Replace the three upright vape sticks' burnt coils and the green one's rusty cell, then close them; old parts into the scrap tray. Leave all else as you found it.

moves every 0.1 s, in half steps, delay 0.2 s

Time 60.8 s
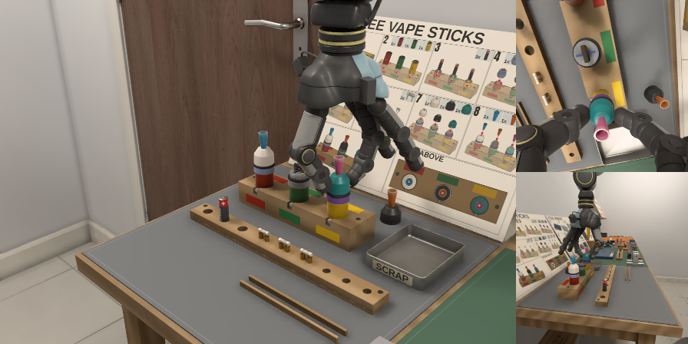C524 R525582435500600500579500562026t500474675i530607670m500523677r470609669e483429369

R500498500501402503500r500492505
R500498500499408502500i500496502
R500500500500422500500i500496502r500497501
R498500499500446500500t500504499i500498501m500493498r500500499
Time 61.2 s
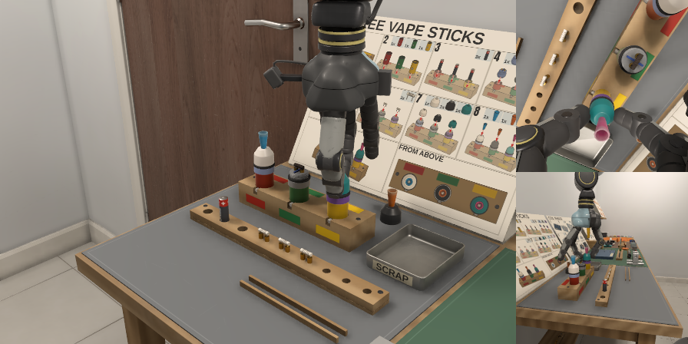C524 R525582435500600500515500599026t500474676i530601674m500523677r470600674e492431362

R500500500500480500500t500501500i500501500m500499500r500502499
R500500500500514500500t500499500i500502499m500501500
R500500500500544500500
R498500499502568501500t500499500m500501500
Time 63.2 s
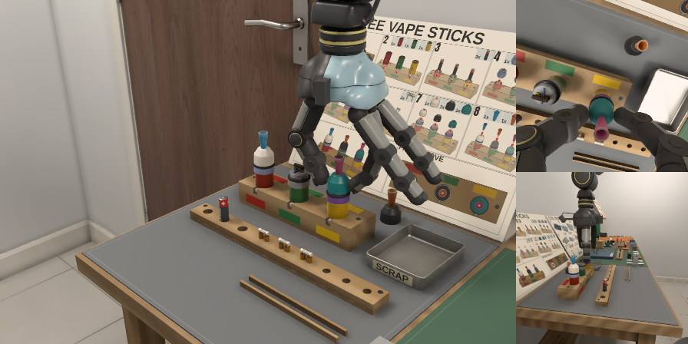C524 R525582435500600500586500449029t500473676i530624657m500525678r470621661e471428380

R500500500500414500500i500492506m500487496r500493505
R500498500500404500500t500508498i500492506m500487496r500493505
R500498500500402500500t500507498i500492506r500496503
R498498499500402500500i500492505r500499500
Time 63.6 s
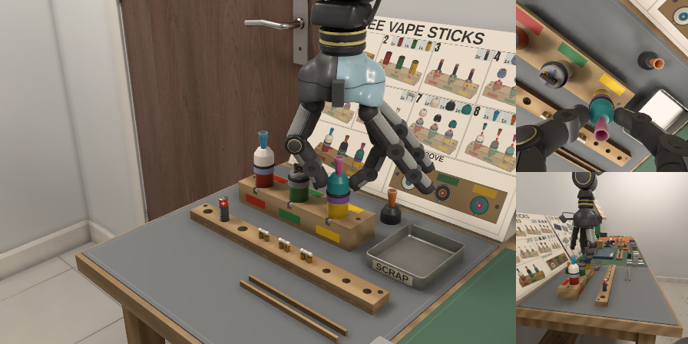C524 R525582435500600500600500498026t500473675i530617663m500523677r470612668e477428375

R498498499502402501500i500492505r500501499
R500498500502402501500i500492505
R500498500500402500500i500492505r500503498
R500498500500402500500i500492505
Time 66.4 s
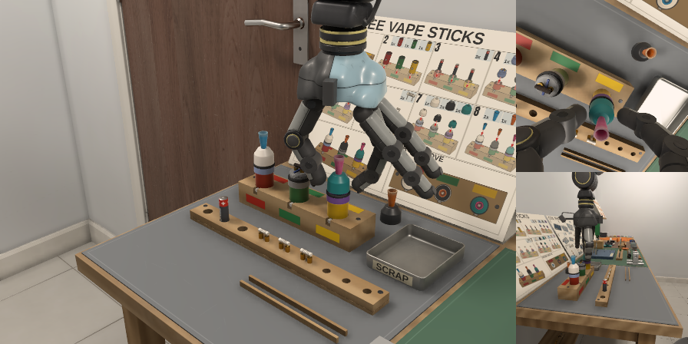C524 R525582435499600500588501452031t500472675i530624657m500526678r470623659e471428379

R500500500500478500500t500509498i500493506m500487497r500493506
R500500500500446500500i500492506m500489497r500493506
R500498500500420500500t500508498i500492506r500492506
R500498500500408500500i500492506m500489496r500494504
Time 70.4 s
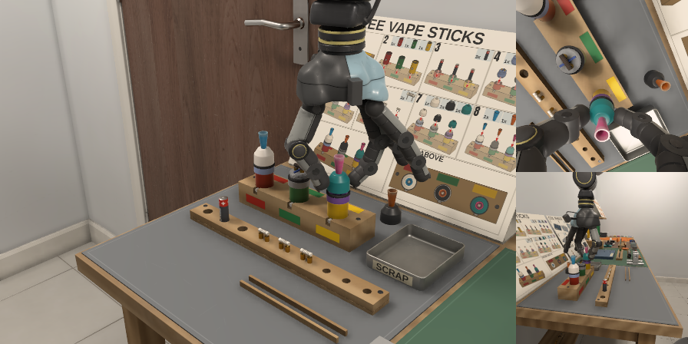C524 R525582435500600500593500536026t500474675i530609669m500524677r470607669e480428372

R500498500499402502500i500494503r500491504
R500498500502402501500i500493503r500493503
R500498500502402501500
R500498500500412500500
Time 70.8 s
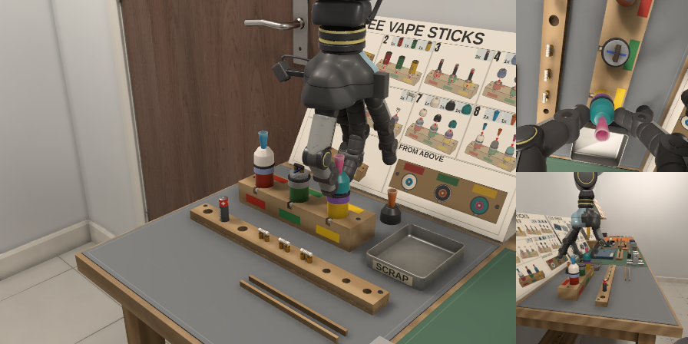C524 R525582435500600500544500590026t500474675i530599674m500524677r470597675e488429365

R500500500500428500500
R500500500500456500500
hold
hold
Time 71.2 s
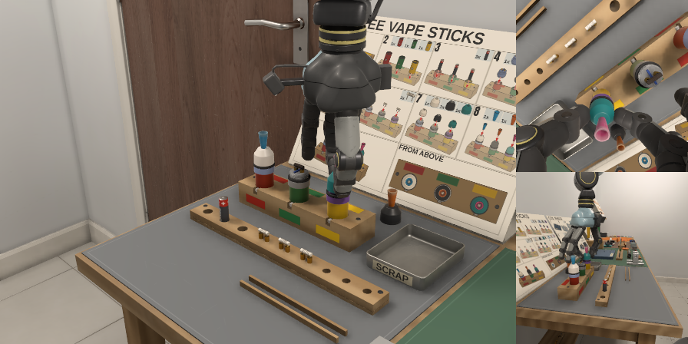C524 R525582435500600500484500599026t500474675i530595676m500523677r470595676e494431360

R500498500500506500500t500506498m500490497
R500498500500512500500t500503499m500496499
R500500500500534500500t500499500m500501500
R498500499500558500500
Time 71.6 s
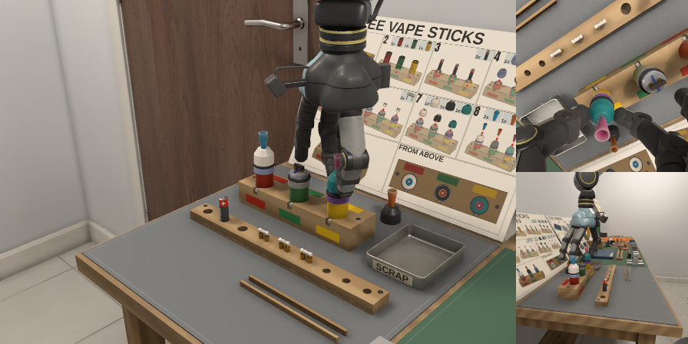C524 R525582435500600500484500599026t500474675i530595676m500523677r470595676e494431360

R498500499500578500500t500499500m500501500
R500500500500592500500t500499500
R500500500500598500500t500497500i500502499m500502500r500502499
R498498499500598500500t500494500i500509496m500505500r500509496
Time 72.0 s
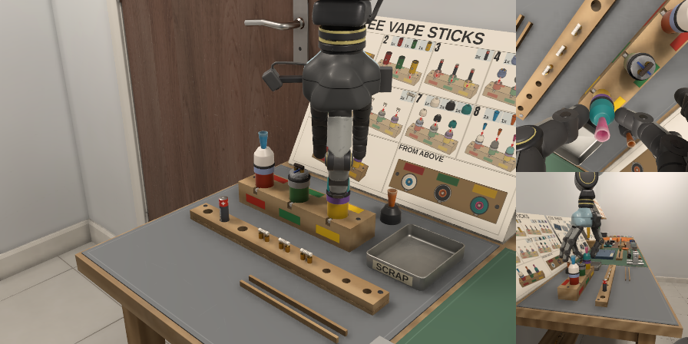C524 R525582435500600500531500595030t500472675i530595676m500526678r470595676e487429366

R498498499500598500500t500494500i500519490m500505500r500516492e469494525
R501500498500600500500t500496500i500520488m500504500r500517490
R501502498500600500500i500516489r500516489
R498500499500598500500i500512491r500514490
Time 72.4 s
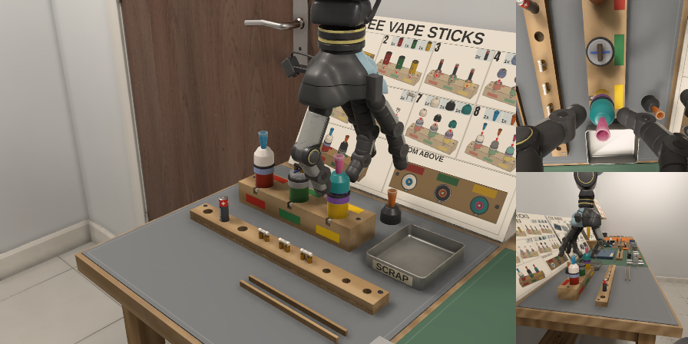C524 R525582435500600500588500547040t500467676i530608670m500530678r470606670e480428371

R500500500500594500500t500502500i500509492m500498500r500511491
R502500501500586500500t500506500m500494500
R500500500500572500500t500509500m500495500
R500500500500546500500t500504500m500496500
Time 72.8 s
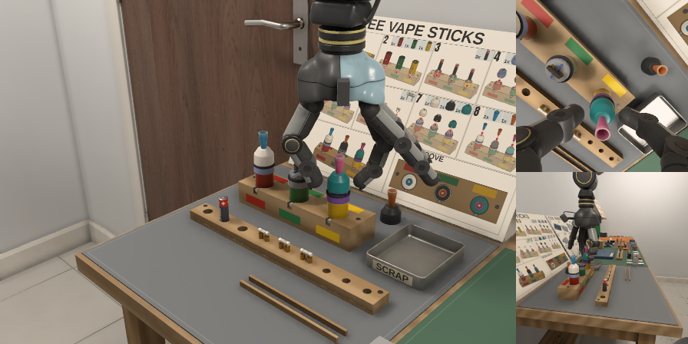C524 R525582435500600500597500475040t500467676i530623659m500530678r470623659e473428378

R501500498500522500500t500504500m500496500
R501500498498500499500t500499500m500496500
R500500500498476499500t500501500m500498500
R500500500500446500500t500505499i500503497m500494498r500503497
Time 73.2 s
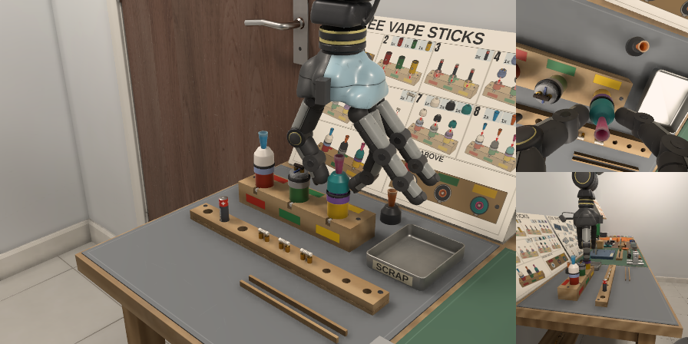C524 R525582435499600500585501447029t500472676i530619662m500525678r470619662e471428380

R500500500500422500500t500508498i500498501m500489496r500499501
R500498500500408500500t500509498i500495504m500488496r500495504
R500498500500402500500t500509497i500494504m500488496r500494505
R500498500502400501500i500496503m500487496r500493505
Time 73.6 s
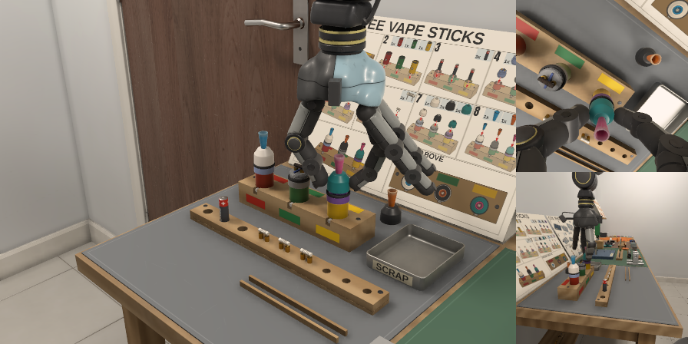C524 R525582435500600500600500491027t500474676i530615665m500524678r470617664e476428376

R500498500502402501500i500498501
R500498500500402500500r500497502
R499498502500402500500i500501499e541508466
R499498502500402500500
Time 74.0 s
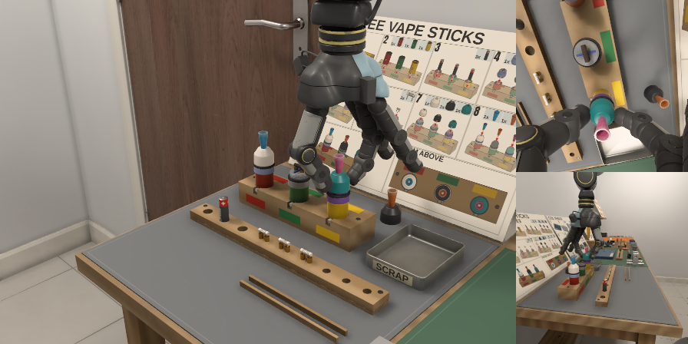C524 R525582435500600500579500562026t500474675i530607671m500524678r470607671e483428369

R500498500500402500500
R499498502500408500500
R499498502500420500500
R500498500500446500500t500505499i500502499m500493498r500501499
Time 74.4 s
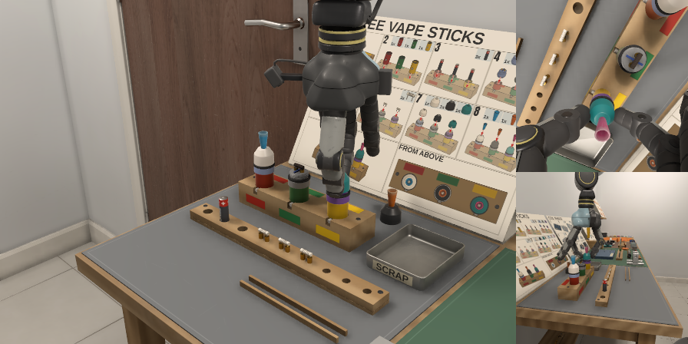C524 R525582435500600500515500599026t500474675i530604673m500523678r470606671e491430362

Rt500501500i500501500m500499500r500501500
R498498499499514502500t500499500m500501500
R498498499499544502500m500501500r500502499
R498500499500568500500i500499501m500501500
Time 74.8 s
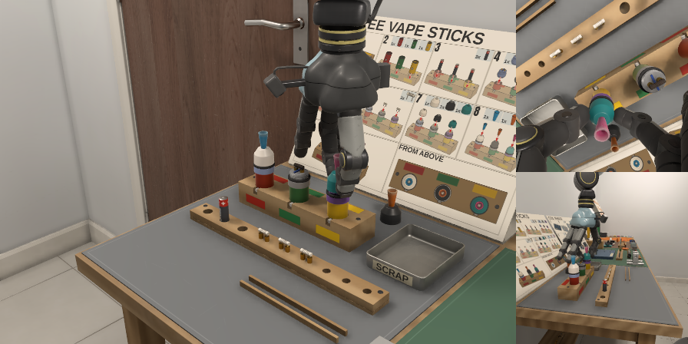C524 R525582435500600500484500599028t500473676i530604673m500524678r470605672e493431361

R500500500500586500500t500499500i500500501m500501500r500499501
R500500500500596500500t500496500i500502499m500505500r500502499
R501500498500598500500t500493500i500510493m500506500r500510493
R499500497500598500500r500508495
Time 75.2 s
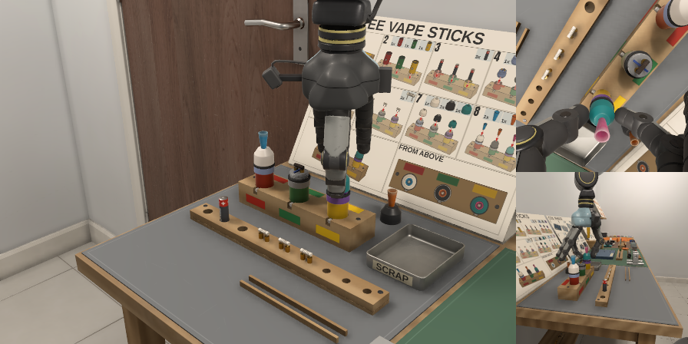C524 R525582435500600500539500592031t500472676i530603673m500526678r470607671e487429366

R501500498500598500500t500497500i500516488r500512491
R500500500500598500500i500511491r500510492e468496526
R500500500500598500500i500507494r500509492
R501500498500598500500i500509492m500499500r500506494
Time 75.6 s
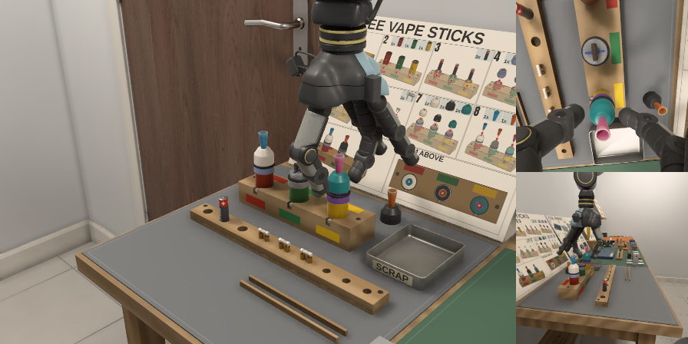C524 R525582435500600500591500540042t500466676i530615666m500531678r470616664e479428372

R500500500500592500500t500504500m500496500
R500498500498584499500t500505500m500495500
R500498500498562499500t500505500m500495500
R498500499500536500500t500505500i500504496m500495500
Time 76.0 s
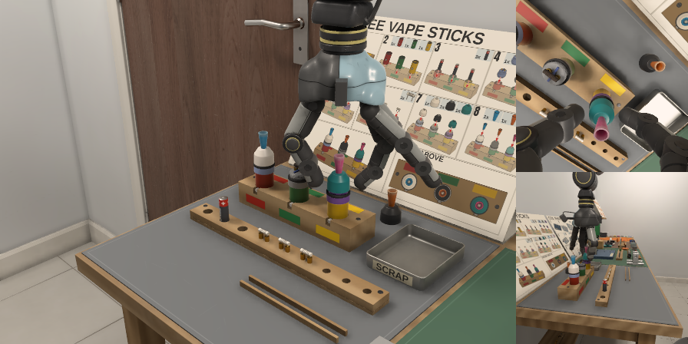C524 R525582435499600500595501469039t500468676i530620661m500529678r470624657e472428378

R500502500500512500500t500505500m500495500
R500500500501492498500t500505500m500496500
R500500500501464498500t500503499i500503497m500495498r500499501
R500500500500434500500t500505498i500501499m500490496r500497503
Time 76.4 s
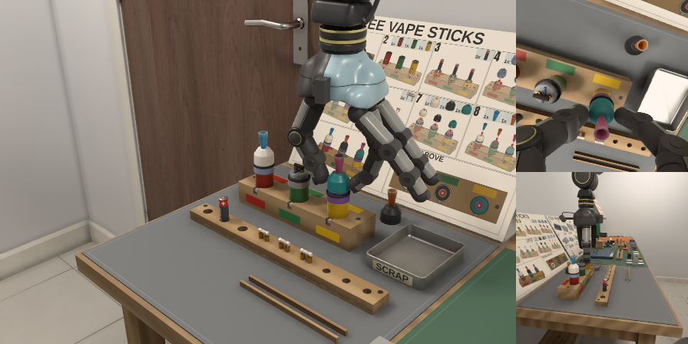C524 R525582435500600500586500449029t500473676i530620661m500524678r470624657e470428380

R502500501500414500500t500507497i500496503m500486495r500493506
R500500500500404500500i500494505r500492506
R500498500500402500500t500508498i500494505m500487496r500492506
R500498500500402500500i500496503r500492506e541504466
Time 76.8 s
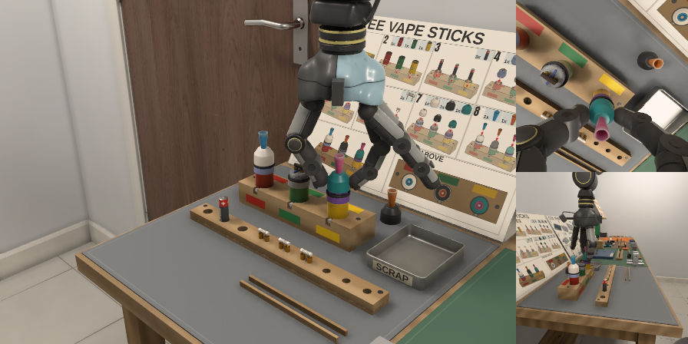C524 R525582435500600500600500499027t500474675i530615665m500523678r470620661e476428375

R500498500500402500500i500497502r500492505
R500498500500402500500i500497502r500492505
R499500502500402500500r500492505
R499498502499402502500i500498501r500492504
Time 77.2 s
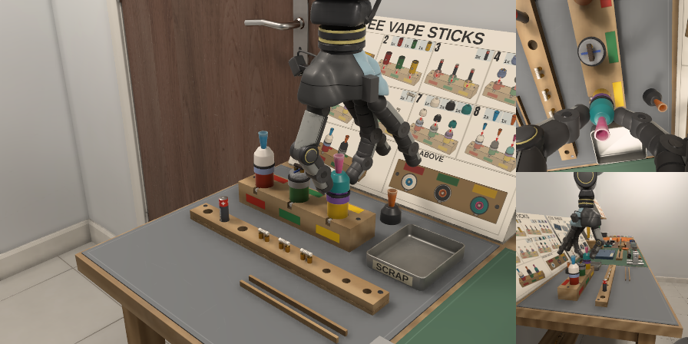C524 R525582435500600500574500568026t500474676i530610669m500523678r470610668e484428368

R500498500499402502500r500492504
R500500500500412500500i500498501r500493504
R498498499500428500500i500496502
R498498499500458500500i500496502r500496503
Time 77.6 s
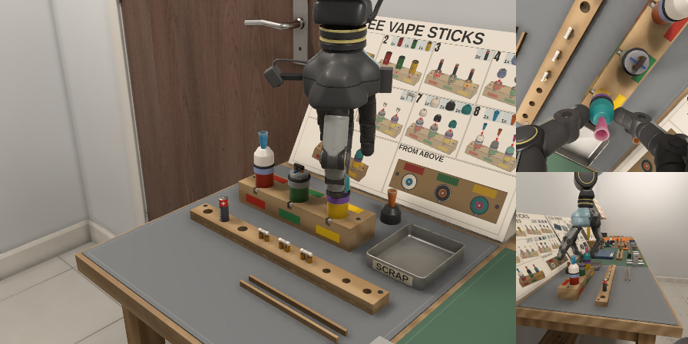C524 R525582435500600500508500600026t500474676i530607671m500523678r470600673e492430362

R500500500500486500500i500496502r500496502
Ri500496502
Ri500496502
Rt500507498m500489497
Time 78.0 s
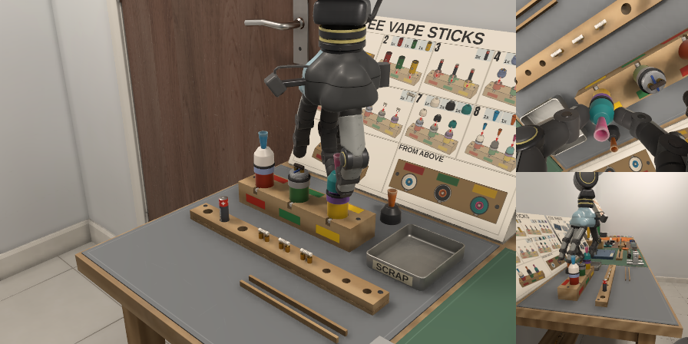C524 R525582435500600500481500598026t500474676i530602673m500523678r470595676e494431360

R500498500502502501500t500503499i500501500m500495499
R500498500502508501500t500499500i500503499m500501500r500501500
R498500499500528500500i500502499
R498500499500552500500t500499500
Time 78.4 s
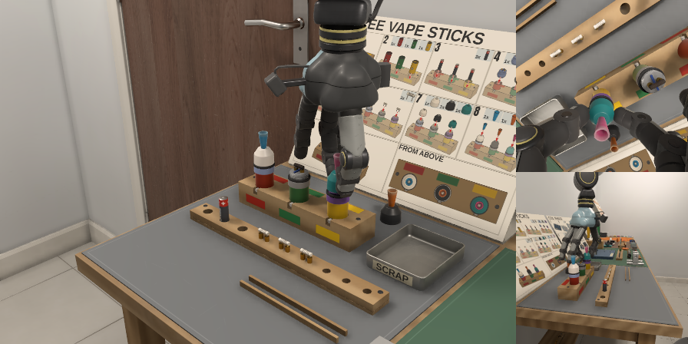C524 R525582435500600500484500599028t500473676i530601674m500524678r470595676e494431360

R498500499500576500500t500499500m500501500
R501500498500592500500t500498500m500502500
R500500500500598500500t500494500i500506496m500506500r500507496
R500498500500598500500i500514491m500506500r500516491e469494525
